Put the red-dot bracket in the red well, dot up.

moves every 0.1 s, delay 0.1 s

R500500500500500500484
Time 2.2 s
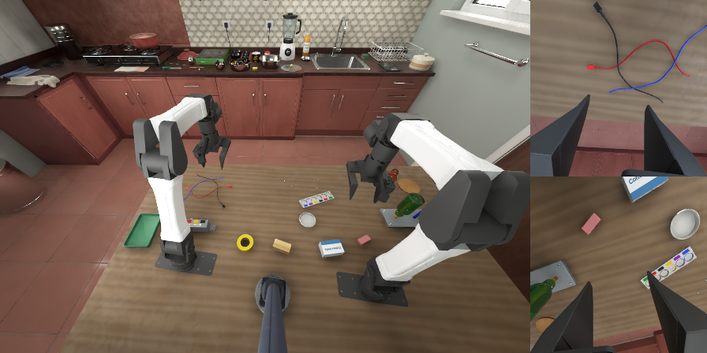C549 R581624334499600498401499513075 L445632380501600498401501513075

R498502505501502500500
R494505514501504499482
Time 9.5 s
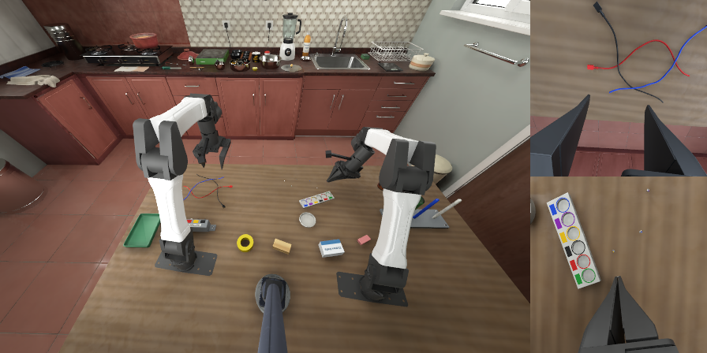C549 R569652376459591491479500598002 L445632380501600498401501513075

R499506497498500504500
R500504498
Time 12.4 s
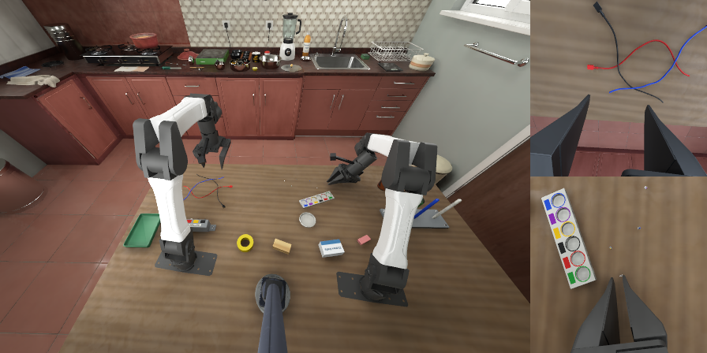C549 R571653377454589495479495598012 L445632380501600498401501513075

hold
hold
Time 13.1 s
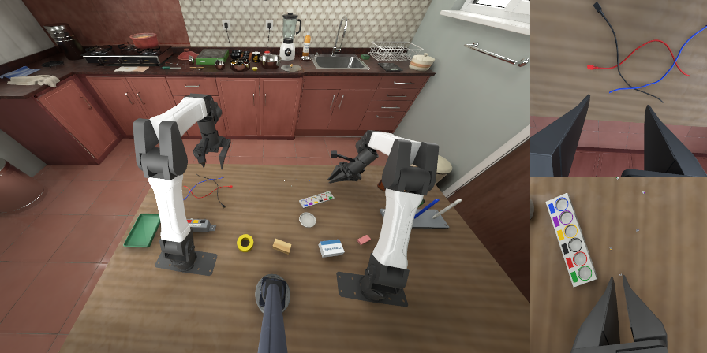C549 R571652377456590495479495598012 L445632380501600498401501513075

R501493499504500482500
R500495498504500480500
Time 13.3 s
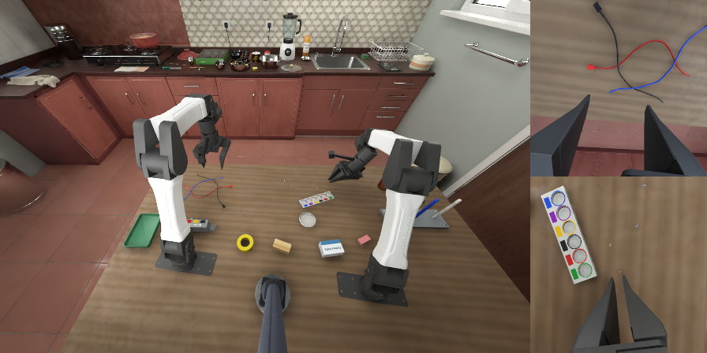C549 R571651377467594498479495598012 L445632380501600498401501513075

R500498498505500478500
R500500498505500478500
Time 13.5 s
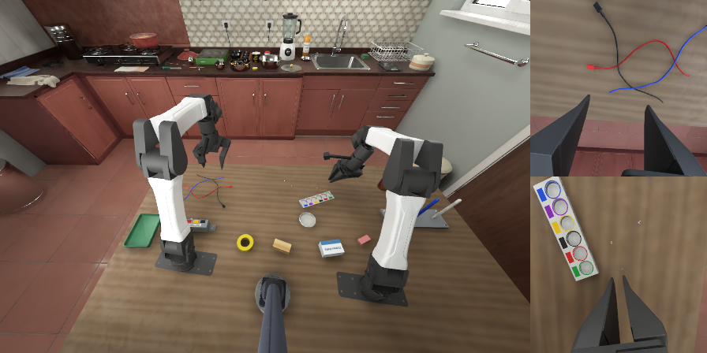C549 R571651377481598500478496597012 L445632380501600498401501513075

R500501499505500479500
R500501500505500479500
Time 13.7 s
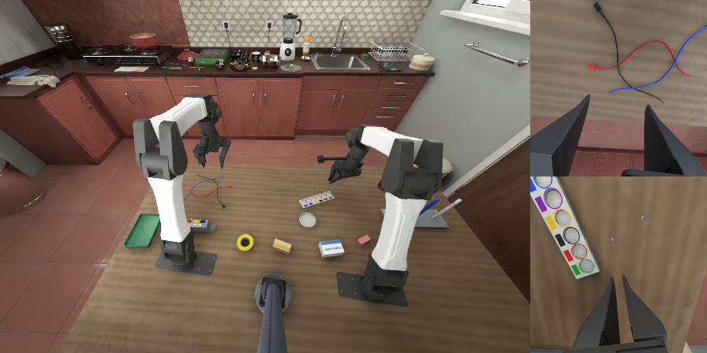C549 R571651376496600503477496597012 L445632380501600498401501513075

R500501500505500479500
R500500499505500479500
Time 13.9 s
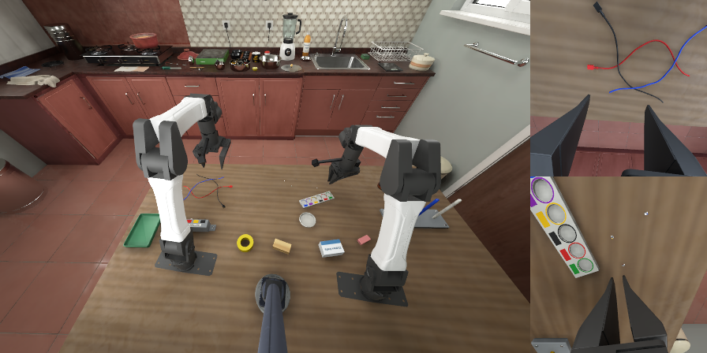C549 R571652376510599506477497597012 L445632380501600498401501513075

R500500500505500479500
R500501500505500478500
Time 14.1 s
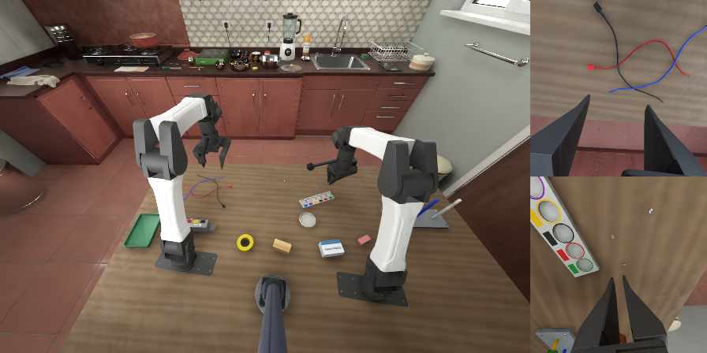C549 R571652376524597508476498597012 L445632380501600498401501513075

R500501501505500479500
R501500500505500479500
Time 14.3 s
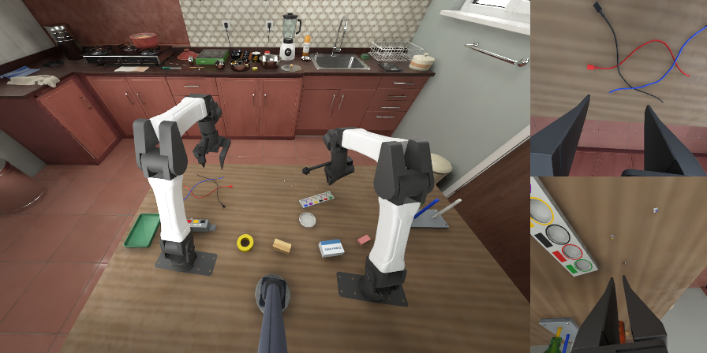C549 R571653376538592511476499597012 L445632380501600498401501513075

R500499501505500480500
R500501500504500481500
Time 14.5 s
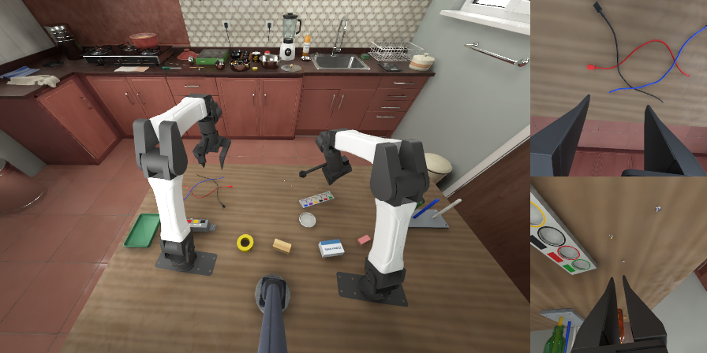C549 R571652376550585515476498597012 L445632380501600498401501513075

R500504499503500485500
R500503500502500490500
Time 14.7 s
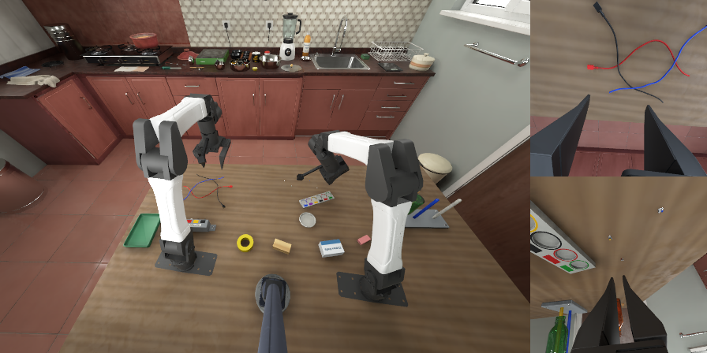C549 R571653376559579517475498597012 L445632380501600498401501513075

R500502500501500494500
hold
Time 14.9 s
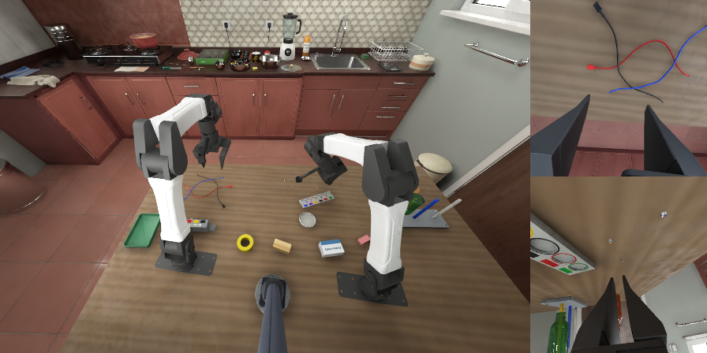C549 R571653376563576517475498597012 L445632380501600498401501513075

hold
hold
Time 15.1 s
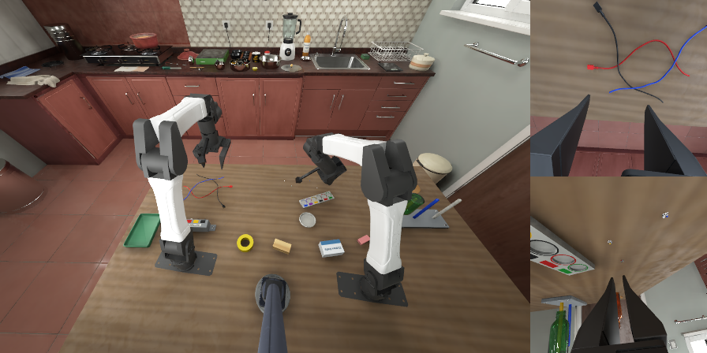C549 R571653376563576517475498597012 L445632380501600498401501513075

R497504504500500499500
R496507507
R496510509
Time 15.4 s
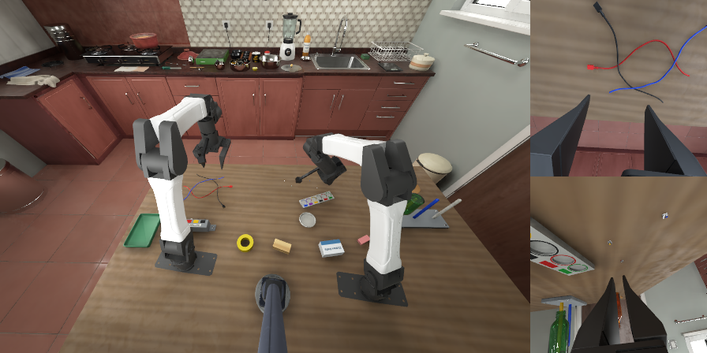C549 R570654377563575518475498597012 L445632380501600498401501513075

R498510507500500499500
R499509505501500499500
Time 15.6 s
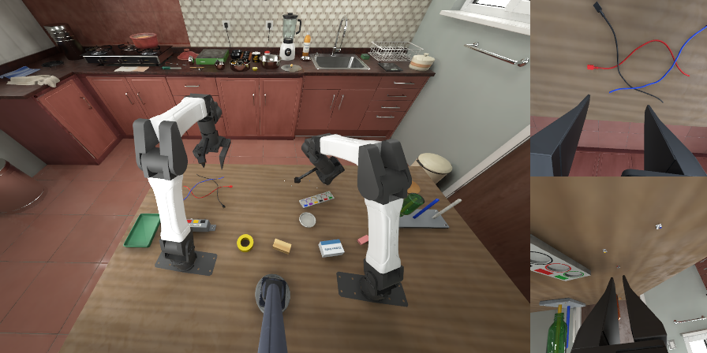C549 R570656378563575517475499597012 L445632380501600498401501513075

R500508502
R500507501
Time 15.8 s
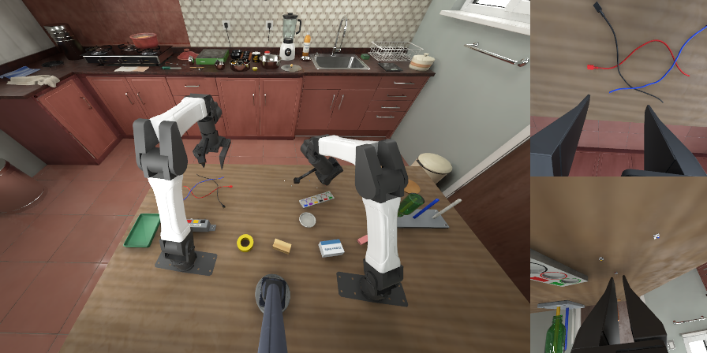C549 R570657379564575518475498597012 L445632380501600498401501513075

R499506500
hold
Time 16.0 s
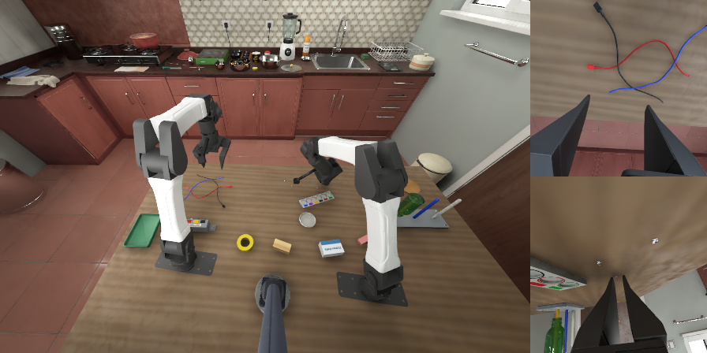C549 R569658379564575518475498597012 L445632380501600498401501513075

R500504499
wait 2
R500504499500500499487
hold
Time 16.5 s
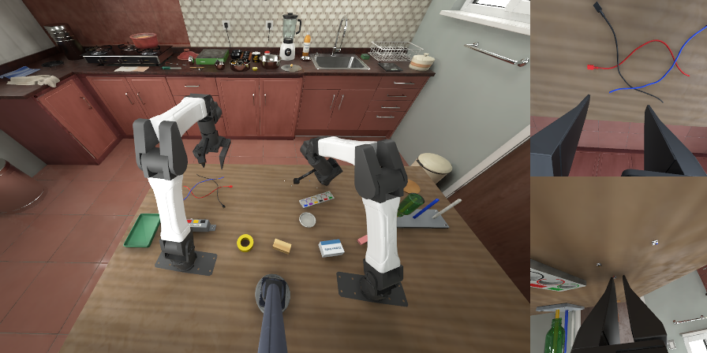C549 R569658379564575518475498597012 L445632380501600498401501513075

hold
hold
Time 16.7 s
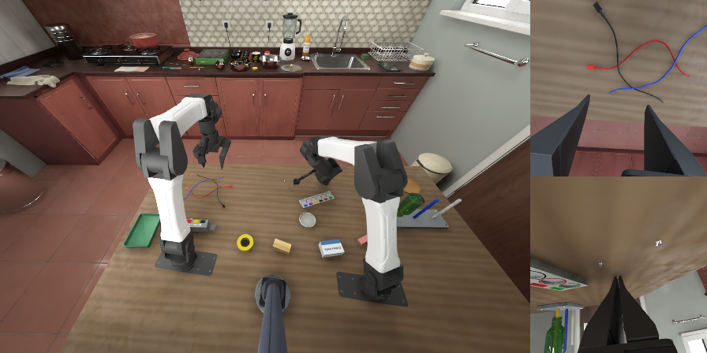C549 R570658379564575518475498597003 L445632380501600498401501513075

R499500502
R499492503502500501500
R498486503502500505500
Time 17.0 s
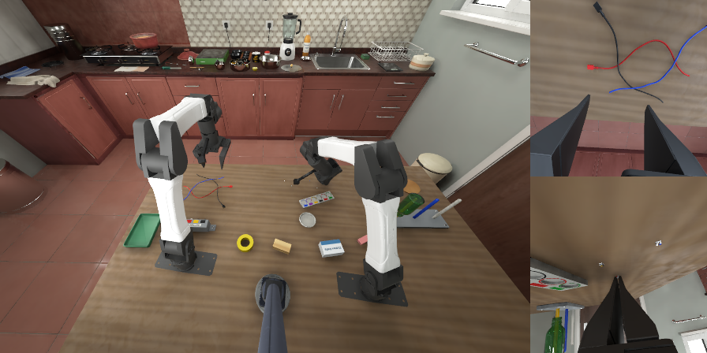C549 R570657379564575518475499597003 L445632380501600498401501513075

R495483500500500511500
R494483494498500516500
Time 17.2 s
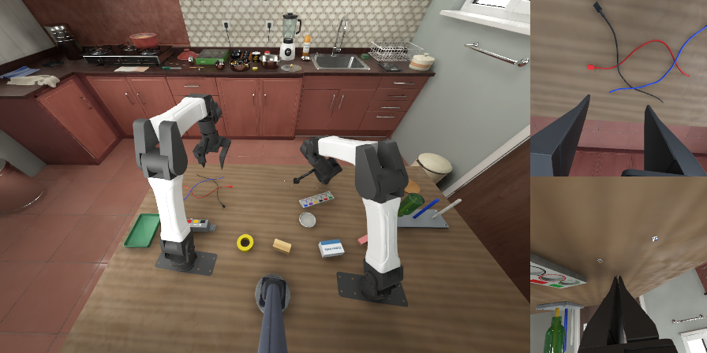C549 R569655379561577518475497597003 L445632380501600498401501513075

R494484488496500519500
R493488482495499521500
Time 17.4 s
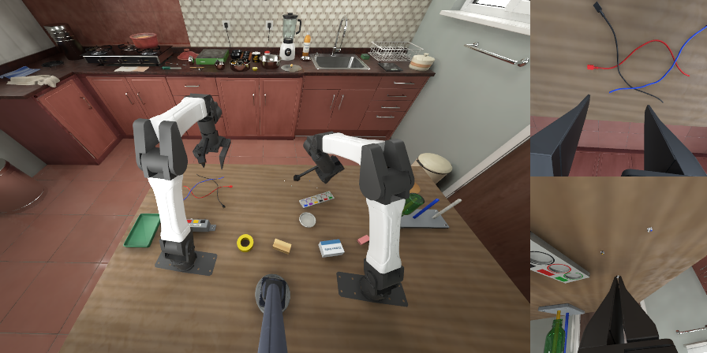C549 R568653377552584516475497597003 L445632380501600498401501513075

R493493479495499521500
R493498476494499521500
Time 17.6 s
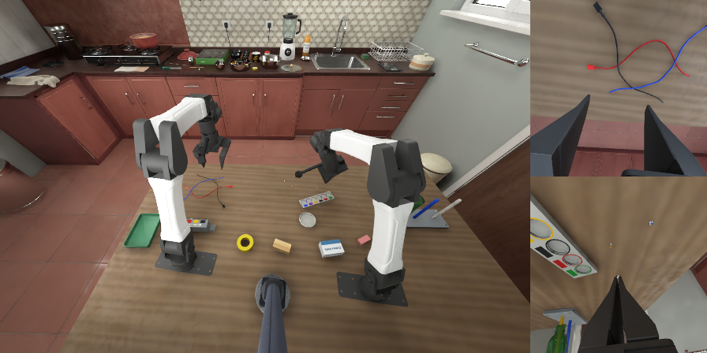C549 R567650374539591514475496597003 L445632380501600498401501513075

R492500476494499521500
R491500477494499521500
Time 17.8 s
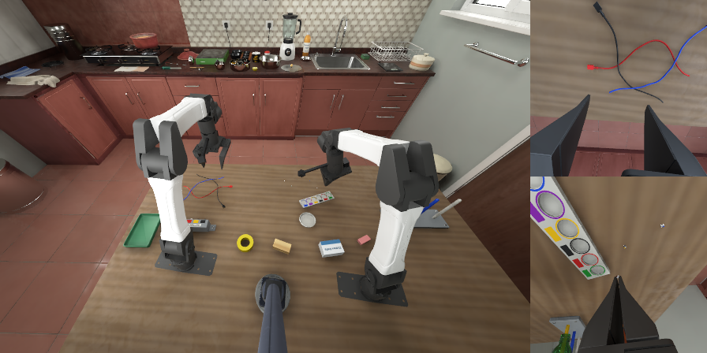C549 R565651369526596510475497597003 L445632380501600498401501513075

R491501479495499521500
R492502483496499519500
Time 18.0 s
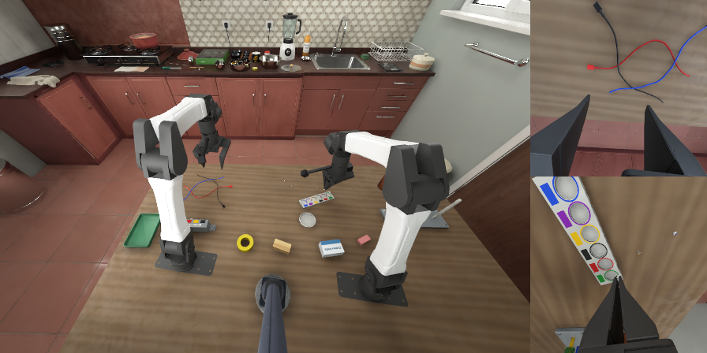C549 R564651364512599505475498597003 L445632380501600498401501513075

R494504488497499516500
R496505492498499512500
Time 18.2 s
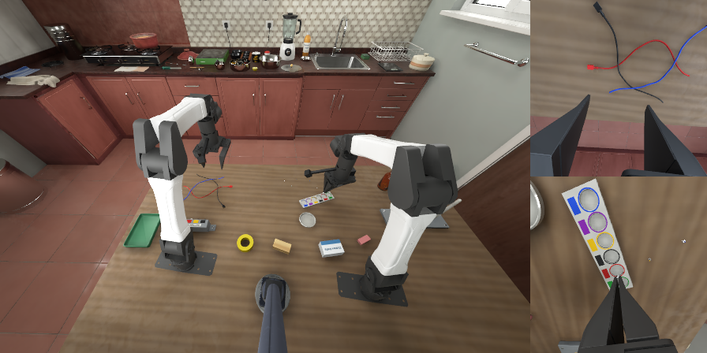C549 R562652361500600502475498597003 L445632380501600498401501513075

R498504496498500509500
R499503498499500506500
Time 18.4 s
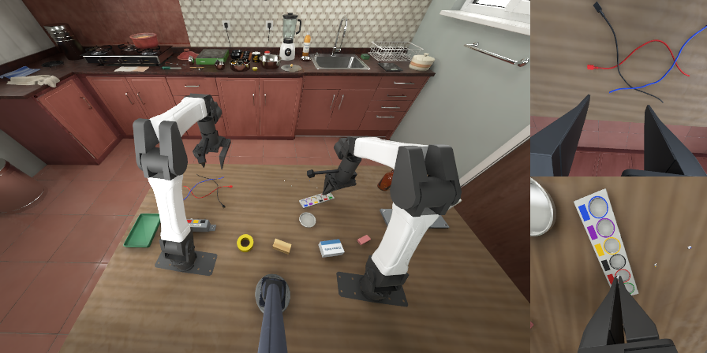C549 R562653360492600500474498597003 L445632380501600498401501513075

hold
hold
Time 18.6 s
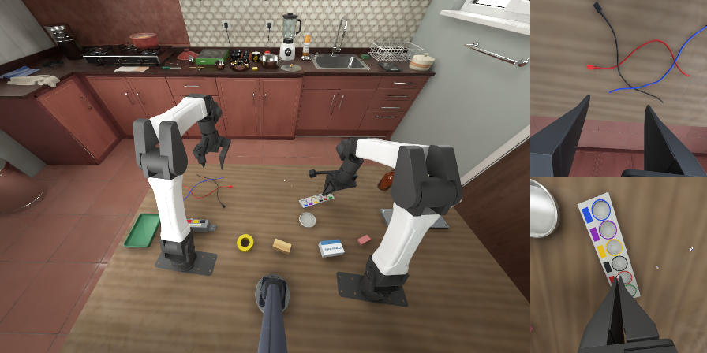C549 R561653360489599500475497597003 L445632380501600498401501513075

hold
R503505502499500500500
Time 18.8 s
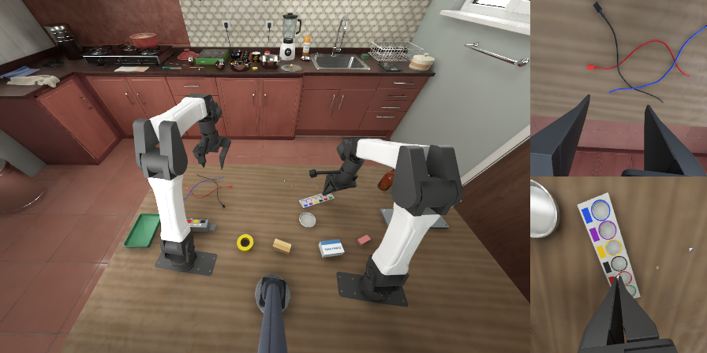C549 R561653360489599500475497597003 L445632380501600498401501513075

R505509504
R505511505
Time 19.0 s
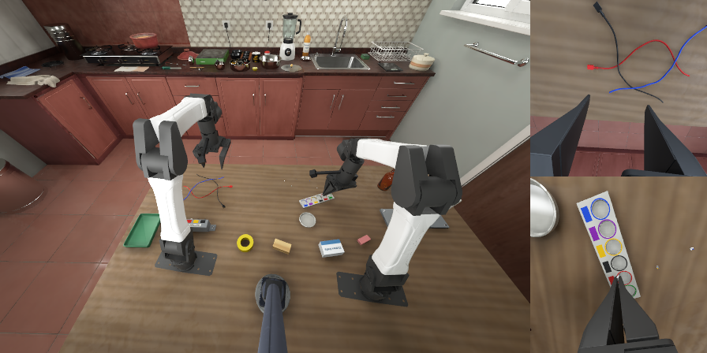C549 R563655360489599499475498597003 L445632380501600498401501513075

R503511504500500500500
R501510503
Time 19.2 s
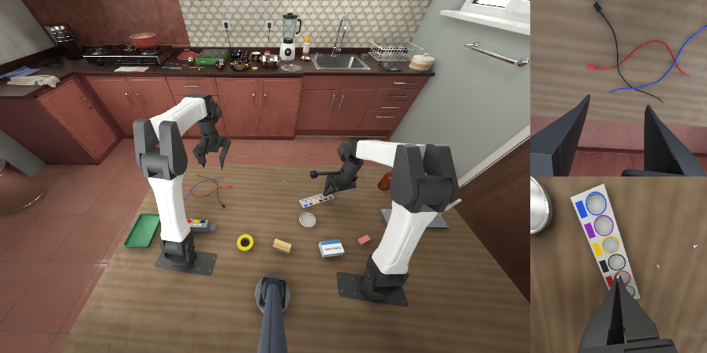C549 R563657361489599499475498597003 L445632380501600498401501513075

R500510501
R501508499
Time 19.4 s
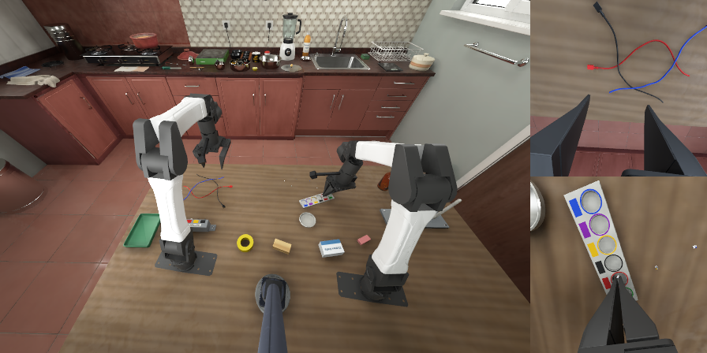C549 R563658362489599500475497597003 L445632380501600498401501513075

R501507498
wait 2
R501503500500500500500
R500499501501500500510
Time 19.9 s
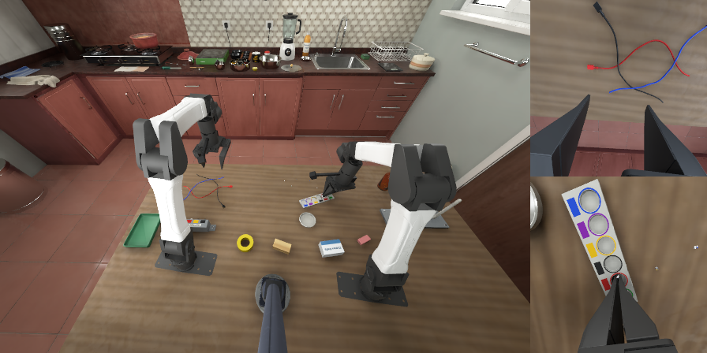C549 R563658362489599500475497597003 L445632380501600498401501513075

R499499501501500500506
hold
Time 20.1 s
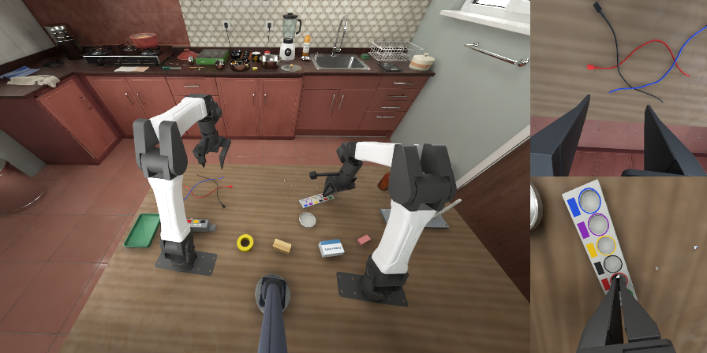C549 R563658362489599500475497597009 L445632380501600498401501513075

hold
R501499502
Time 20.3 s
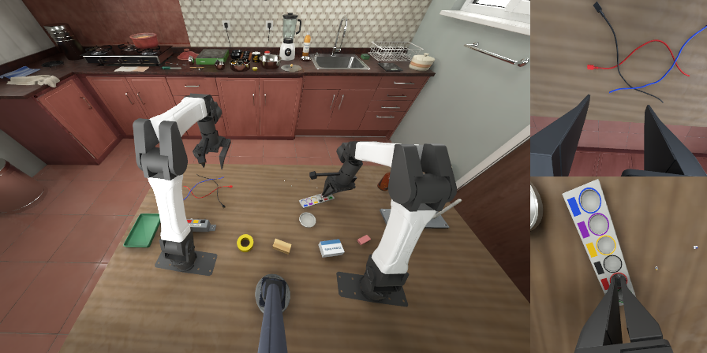C549 R563658362489599500475497597007 L445632380501600498401501513075

R500493502
R499484502502500500500
R500472499
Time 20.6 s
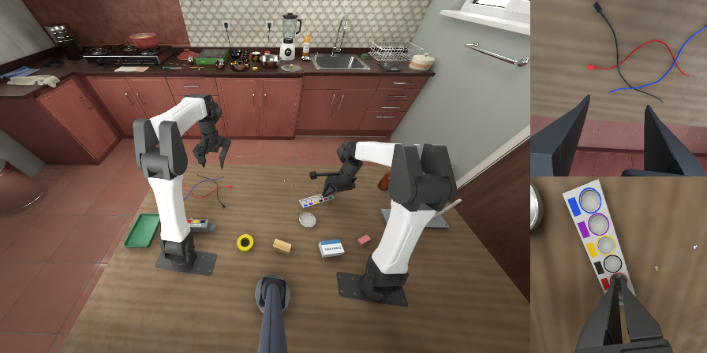C549 R563657361489599500475497597007 L445632380501600498401501513075

R500462493502500500533
R503457485
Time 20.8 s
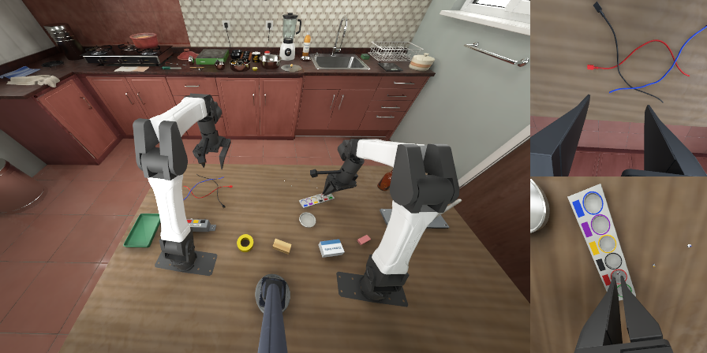C549 R563651361489599501475496597007 L445632380501600498401501513075

R505458478500500500540
R505467476500500500540
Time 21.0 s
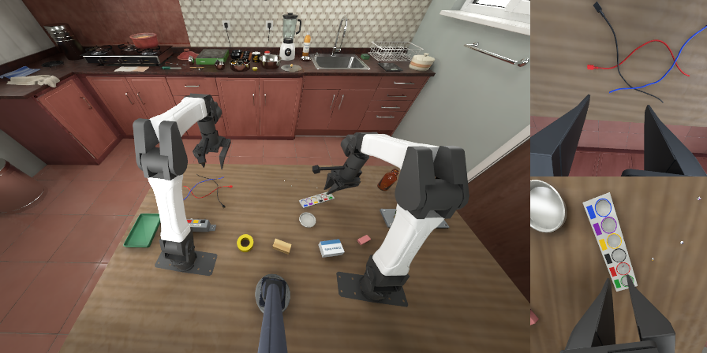C549 R563643358489599501475496597044 L445632380501600498401501513075

R505477479500500500523
R504488487
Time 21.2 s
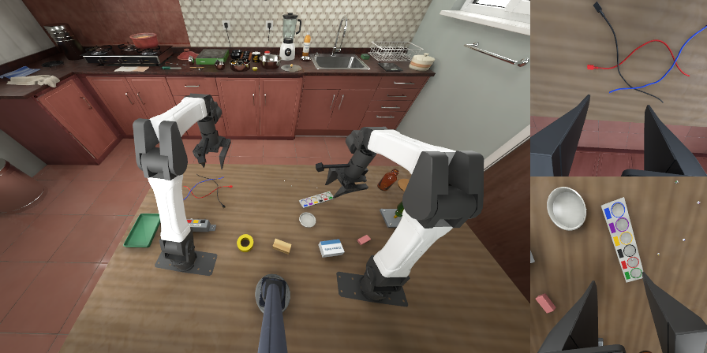C549 R564637353489599501475496597074 L445632380501600498401501513075

hold
hold
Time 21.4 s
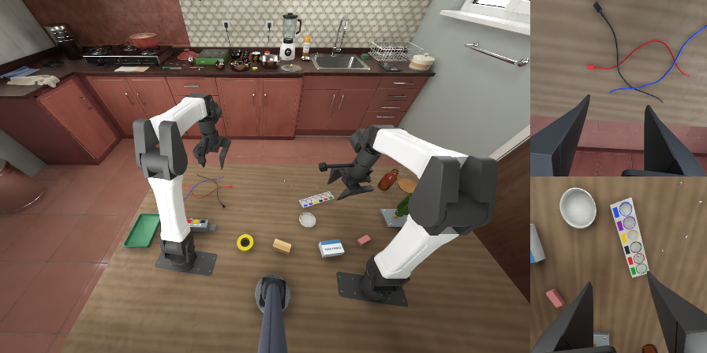C549 R565635351489599501475496597074 L445632380501600498401501513075

hold
hold
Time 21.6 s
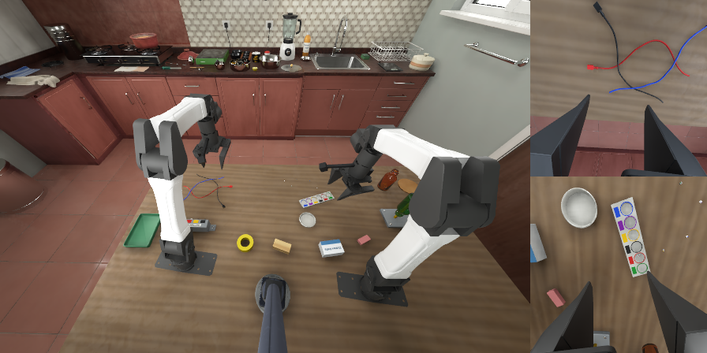C549 R565635351489599501475496597074 L445632380501600498401501513075

hold
hold
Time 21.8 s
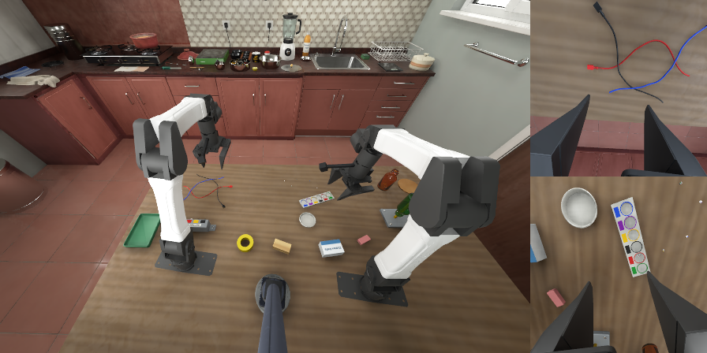C549 R565635351489599501475496597074 L445632380501600498401501513075

hold
hold
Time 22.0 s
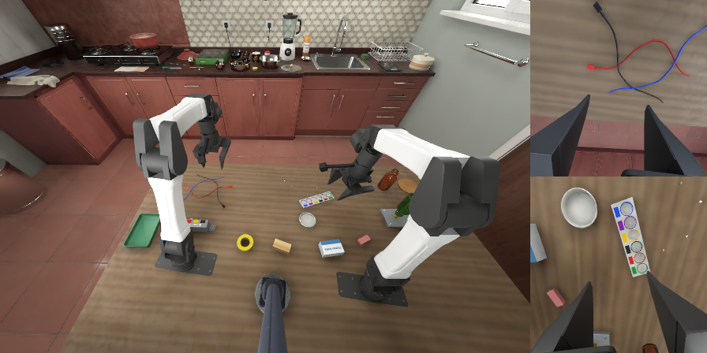C549 R565635351489599501475496597074 L445632380501600498401501513075

hold
